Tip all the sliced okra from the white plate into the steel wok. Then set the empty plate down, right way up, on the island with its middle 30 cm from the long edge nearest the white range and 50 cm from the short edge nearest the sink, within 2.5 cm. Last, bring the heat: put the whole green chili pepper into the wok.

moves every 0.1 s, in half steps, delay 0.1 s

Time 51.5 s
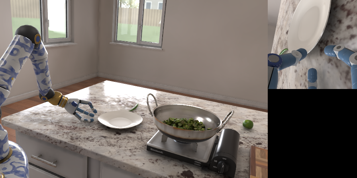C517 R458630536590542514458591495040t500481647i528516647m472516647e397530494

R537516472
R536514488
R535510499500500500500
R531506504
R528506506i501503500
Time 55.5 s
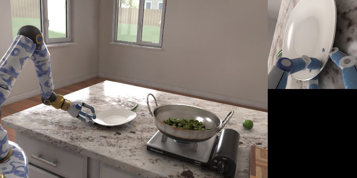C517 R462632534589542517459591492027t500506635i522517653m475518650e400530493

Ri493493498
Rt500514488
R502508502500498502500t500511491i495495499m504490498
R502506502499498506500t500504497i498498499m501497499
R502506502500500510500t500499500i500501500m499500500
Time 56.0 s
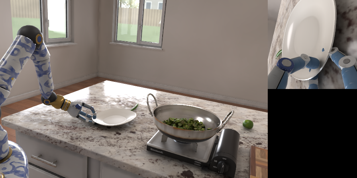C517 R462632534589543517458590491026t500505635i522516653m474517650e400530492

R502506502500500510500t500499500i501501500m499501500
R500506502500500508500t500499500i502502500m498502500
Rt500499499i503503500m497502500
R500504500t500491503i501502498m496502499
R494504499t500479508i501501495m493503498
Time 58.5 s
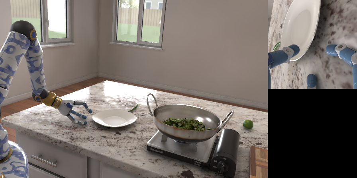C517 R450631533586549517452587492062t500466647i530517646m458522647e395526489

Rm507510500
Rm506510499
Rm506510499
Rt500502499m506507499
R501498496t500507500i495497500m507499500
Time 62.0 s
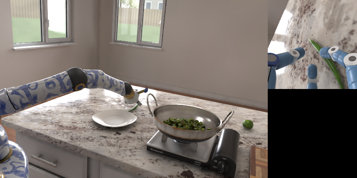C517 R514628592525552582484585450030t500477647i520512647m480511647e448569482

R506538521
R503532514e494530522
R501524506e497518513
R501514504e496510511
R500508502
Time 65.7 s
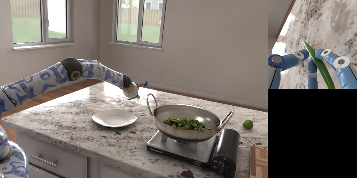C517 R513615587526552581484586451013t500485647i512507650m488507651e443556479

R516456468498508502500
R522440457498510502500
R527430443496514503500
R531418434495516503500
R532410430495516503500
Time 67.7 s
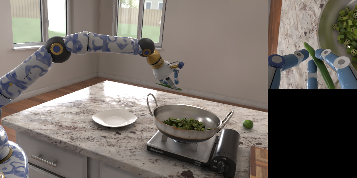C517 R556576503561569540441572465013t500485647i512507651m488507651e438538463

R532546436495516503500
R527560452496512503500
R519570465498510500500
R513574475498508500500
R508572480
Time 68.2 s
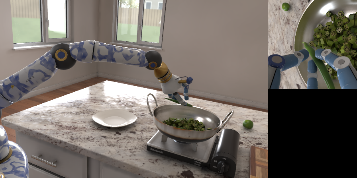C517 R563591489563571530435570470013t500485647i512507651m488507651e442543462

R507568486498504500500
R506560489
R503546493500502500500
R503534495
R502526498
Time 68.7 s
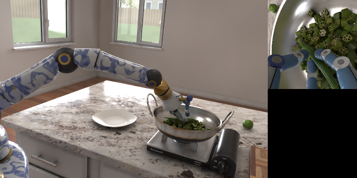C517 R564605486564572528434570471012t500485647i512506650m488505650e444545462

R500518500
hold
Rm506503499
hold
hold
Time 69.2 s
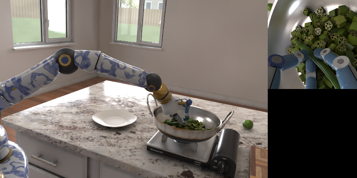C517 R564608486564572528434570471011t500485647i513504650m489503649e445546461

hold
hold
hold
hold
hold
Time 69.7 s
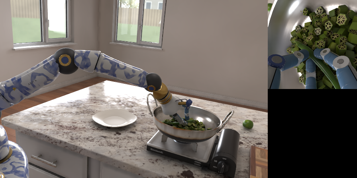C517 R564608486564572528434570471011t500485647i513505650m489503649e445546461

hold
hold
Rt500503500i498501496m501503497
Rt500498500i503505495m496506496
Rt500491500i509508494m490510495
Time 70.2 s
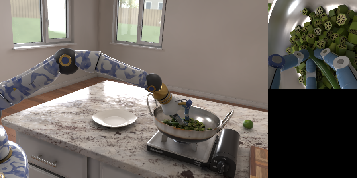C517 R564608486564572528434570471011t500486647i513505649m488504649e445546461

Rt500485500i515512495m484514496
Rt500483499i521514496m478517496
Rt500483499i516509501m476517497
Rt500489499i509505503m480514498
Rt500495500i505502504m486510500
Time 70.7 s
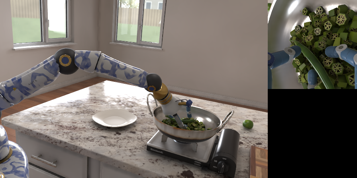C517 R564608486564572528434570471054t500467646i531518643m469519642e445546462

Ri502501503m494504501
Ri502501502m506495504
Rm510492504
Ri500501501
Rm506495502
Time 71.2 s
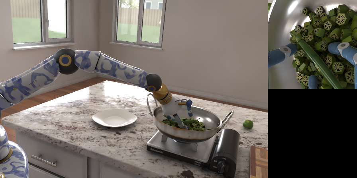C517 R564608486564572528434570471066t500462646i535519647m461524645e445546462

Rm503498501
Ri499501500
R498494500
R496486499i499500500
R493472497
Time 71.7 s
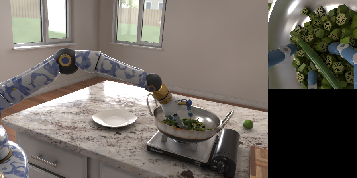C517 R564608486564572528434570471061t500462646i534520647m467519647e444545462

R489460494i499499499
R480446494
R475434489e472460492
R468422486e465456489
R464416483e461454488
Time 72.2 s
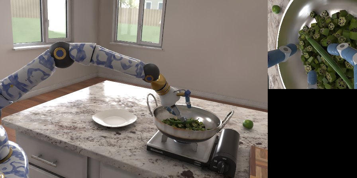C517 R560595484564572528434570471060t500462646i533519647m467519647e438537460

R459410482e457454489
R457410482e457458489
R462416483
R466428485
R476448491
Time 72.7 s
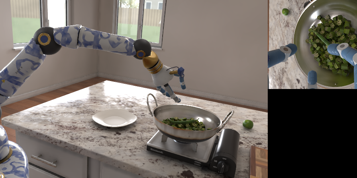C517 R550572479564571528435570471060t500462646i533519647m467519647e427526457

R484468493
R493486497
hold
R500498500
hold
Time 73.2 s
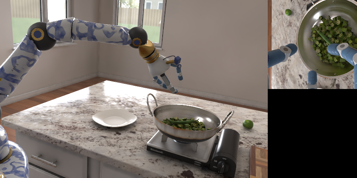C517 R547566478564572528434570471060t500462646i533519647m467519647e425525457

hold
hold
hold
hold
hold
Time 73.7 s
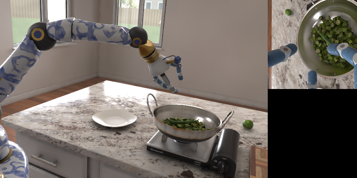C517 R547566478564572528434570471060t500462646i533519647m467519647e425525457

hold
hold
hold
hold
hold
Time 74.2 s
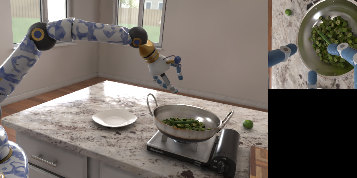C517 R547566478564572528434570471060t500462646i533519647m467519647e425525457

hold
hold
hold
hold
hold
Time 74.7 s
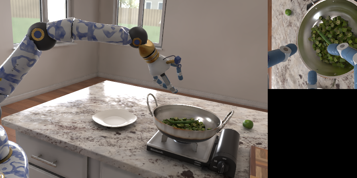C517 R547566478564572528434570471060t500462646i533519647m467519647e425525457

hold
hold
hold
hold
hold
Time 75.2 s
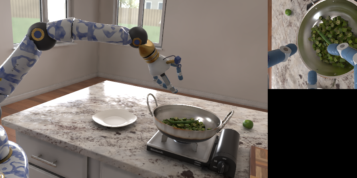C517 R547566478564572528434570471060t500462646i533519647m467519647e425525457

hold
hold
hold
hold
hold
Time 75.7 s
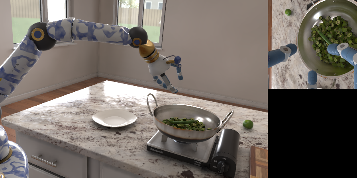C517 R547566478564572528434570471060t500462646i533519647m467519647e425525457

hold
hold
hold
hold
hold
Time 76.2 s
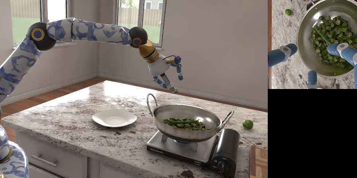C517 R547566478564572528434570471060t500462646i533519647m467519647e425525457

hold
hold
hold
hold
hold
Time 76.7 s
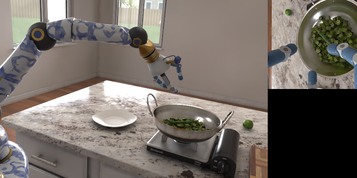C517 R547566478564572528434570471060t500462646i533519647m467519647e425525457

hold
hold
hold
hold
hold
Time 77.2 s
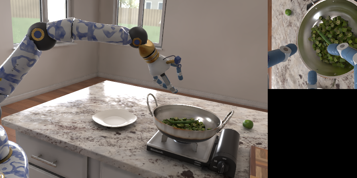C517 R547566478564572528434570471060t500462646i533519647m467519647e425525457

done
